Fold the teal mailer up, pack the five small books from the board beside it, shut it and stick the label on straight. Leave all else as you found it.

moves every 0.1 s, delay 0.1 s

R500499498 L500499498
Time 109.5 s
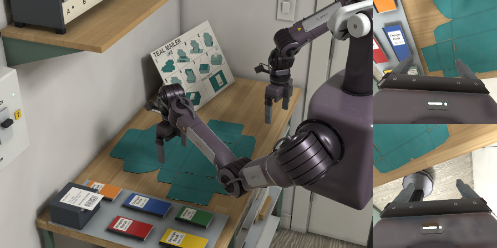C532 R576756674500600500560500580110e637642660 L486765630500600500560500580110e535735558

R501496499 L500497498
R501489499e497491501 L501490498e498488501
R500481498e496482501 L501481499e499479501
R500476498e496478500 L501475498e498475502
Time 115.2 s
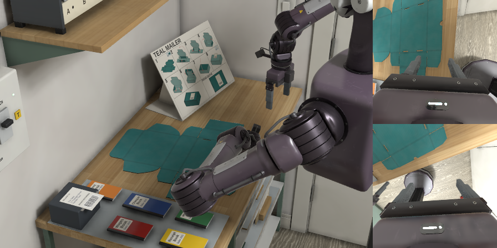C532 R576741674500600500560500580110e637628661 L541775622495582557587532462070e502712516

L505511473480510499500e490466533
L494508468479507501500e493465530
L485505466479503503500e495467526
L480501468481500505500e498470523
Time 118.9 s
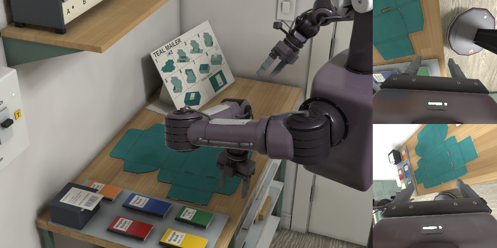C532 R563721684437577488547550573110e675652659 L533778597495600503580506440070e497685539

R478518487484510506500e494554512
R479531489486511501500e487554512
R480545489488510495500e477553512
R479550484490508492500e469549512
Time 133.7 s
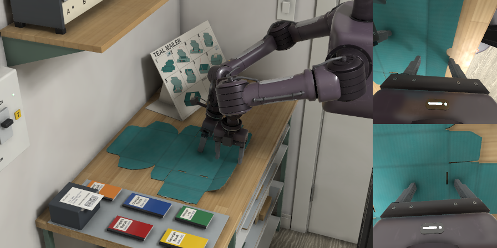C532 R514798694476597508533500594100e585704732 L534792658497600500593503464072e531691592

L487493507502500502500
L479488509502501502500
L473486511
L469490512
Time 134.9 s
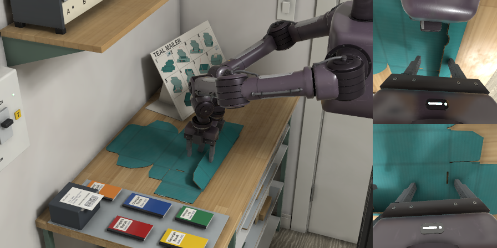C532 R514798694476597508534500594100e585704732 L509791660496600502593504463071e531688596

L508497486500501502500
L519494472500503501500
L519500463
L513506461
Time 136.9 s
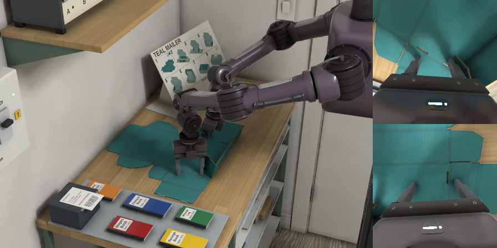C532 R514798694476597508534500594100e586704732 L501798648501600500599499515070e532694590

L519500499500482500500
L515500497500483500500e500502493
L508500498500490500500e500500497
L503499499
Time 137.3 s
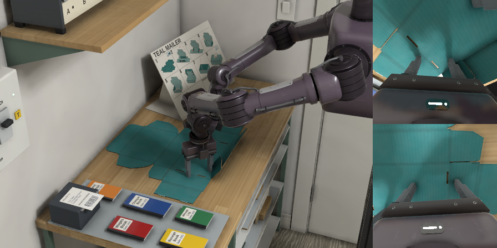C532 R514798694476597508534500594100e586704732 L508798647500600500592500539070e532696586

hold
hold
L487491505501493502500
L473482509502486504500
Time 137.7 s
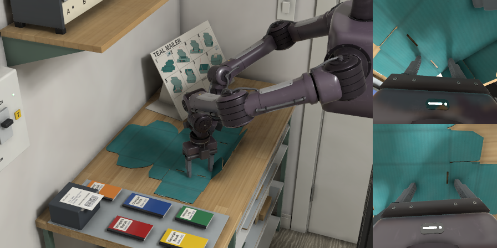C532 R514798694476597508533500594100e586704732 L508798647500600500591500541070e532696585

L468483508503483504500
L470489504503483503500
L473493501503483503500
L475496499504484504500
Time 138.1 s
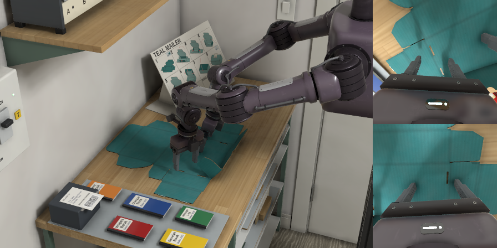C532 R514798694476597508533500594100e586704732 L494791650494600503578503563070e532694588

L475497499504484504500
L474497498503483503500
L474498498504483503500
L473502495505484503500
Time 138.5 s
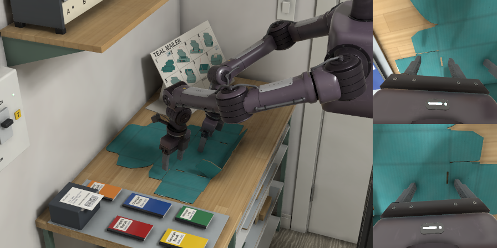C532 R514798694476597508533500594100e586704732 L483790650487599507559502581070e532695589

L471506492507485502500
L473510490508486500500
L484513493506491500500
L495514499
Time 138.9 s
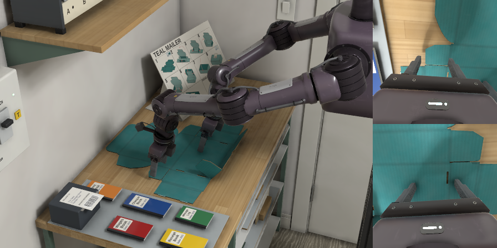C532 R514798694476597508533500594100e586704732 L471793647484598513540494592070e533697591

L501511501
L502508501
L502506502
L503505504
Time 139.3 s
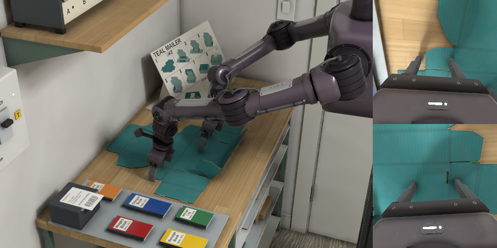C532 R514798694476597508533500594100e586704732 L471798647483598514539493592070e534700593

L505504507
L507503511
L507503513
L507502511
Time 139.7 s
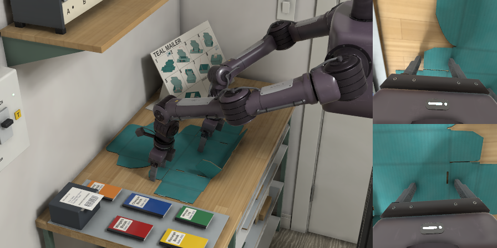C532 R514798694476597508533500594100e586704732 L471798648482598512539496592072e535700595

L506499510
L505497507
L505494508
L505491508
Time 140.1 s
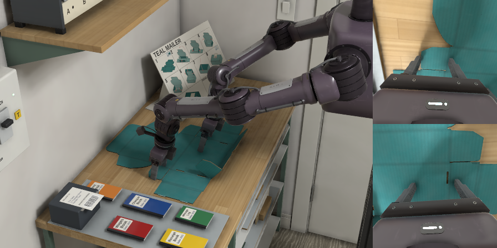C532 R514798694477597508533500594100e586704732 L472798650483598512539495592072e535700596

L505488509
L506487510
L506486512e497491502
L507485513
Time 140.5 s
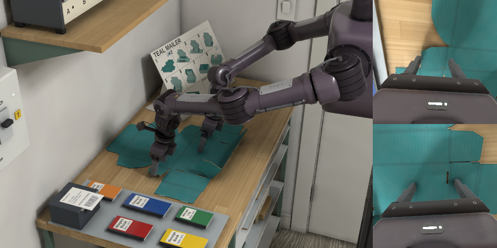C532 R514798694476597508533500594100e586704732 L472793650482598512539496592072e534698594

L508483516
L510484519
L511487523
L513492527502501499493
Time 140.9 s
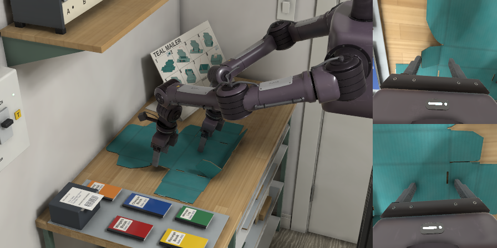C532 R514798694476597508533500594100e586704732 L474785654482598512539496592072e532694593

L517504536
L520517544503501498488
L521529545
L510525527503500499485
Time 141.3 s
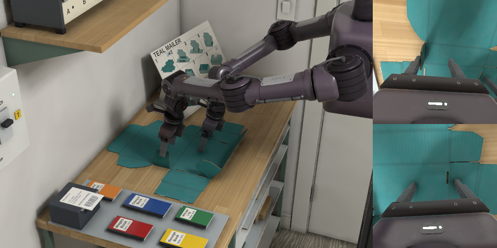C532 R514798694476597508534500594100e586704732 L480787668483598512539496592066e535694604

L506520512
L503520502
L501513498
hold
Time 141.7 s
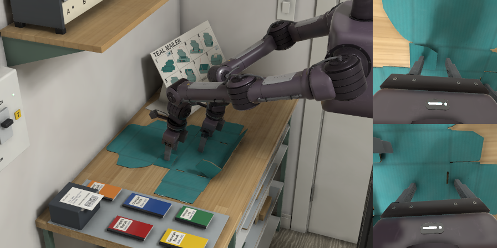C532 R514798694476597508534500594100e586704732 L482796673483598514539494592055e541699614

hold
L506496494
R506513499 L511489489
L512483487e486502462
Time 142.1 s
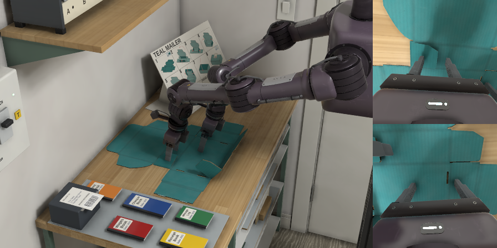C532 R514798694477597508534500594100e585704732 L483795672483598514539494592055e540699611

R505513499 L514482485e491503466
L522485478
R504513499 L524490468500500499515
L514497459499500497500
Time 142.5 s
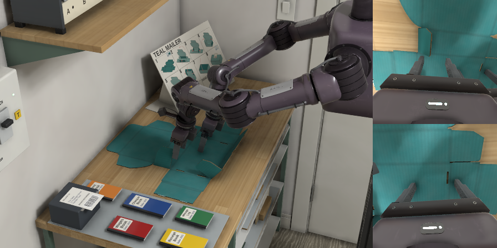C532 R514798694477597508534500594100e585704732 L491788664483598514539494592055e534700592

L502502455498500496500
R504513500 L496506454498501496500
L493507454499501496500
L492507454499500496500
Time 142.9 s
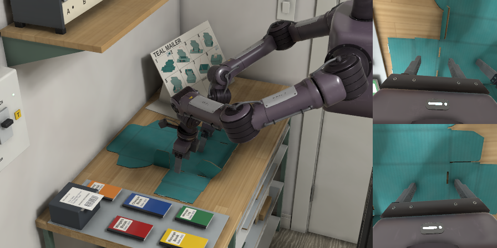C532 R514798694477597508534500594100e585704731 L492789644488599512540494592070e534701575

L493507455498500496500e502494477
L493507454498500496500
L493506460498500496500
L497509477
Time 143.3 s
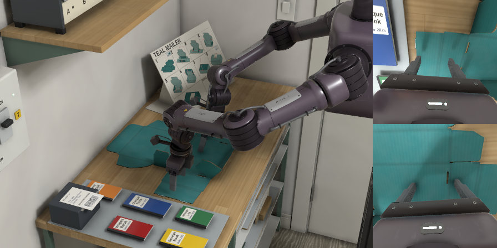C532 R514798694477597508533500594100e585704731 L489792624493599510539493592070e536699563

L499512494
L500512501
L500510503
L501509502
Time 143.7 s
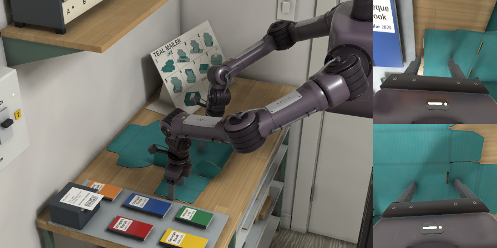C532 R514798694477597508533500594100e585704731 L488796621495599509539494592070e537700562

L501508502
L502505505
L503504508
L504503510
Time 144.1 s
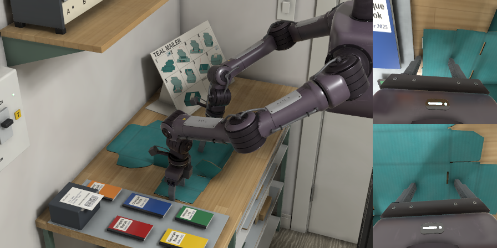C532 R514798694477597508533500594100e585704731 L489798621494600508539495592071e537701564

L505502511
R503513499 L504500510
L504497509
L504494509
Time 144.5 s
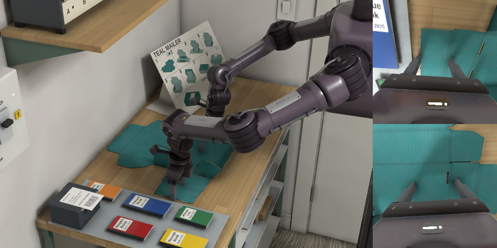C532 R514798694477597508533500594100e585704731 L489798622494600507539496592072e536702565

L504491510
L505490511
L505489512
L505487513
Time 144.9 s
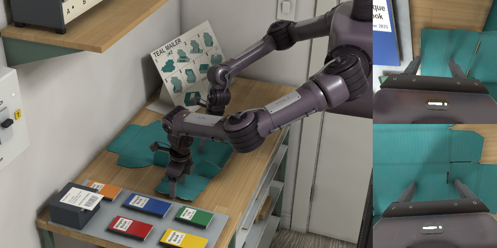C532 R514798694478597508533500594100e585704732 L489795623494600507539496592072e536701564

L505487513
hold
L504498510
hold
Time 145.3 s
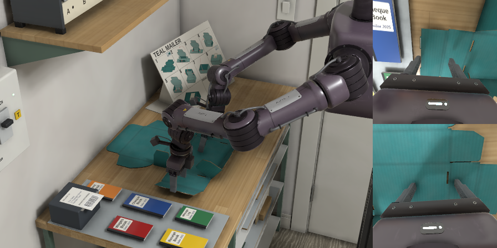C532 R514798694477597508533500594100e585704732 L490791624494600507539496592072e536699563

hold
L504496512504501499486
L506492515504501499473
L507490519505500498500
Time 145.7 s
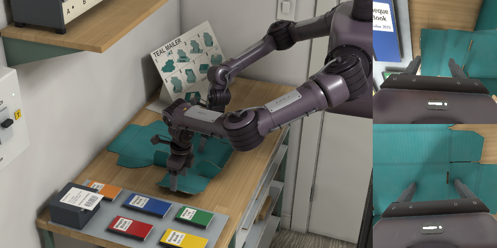C532 R514798694477597508533500594100e585704732 L490789624494600508540496592072e536699563

L509493522
L511504527505501498500
L512518529
L511533525e502513511
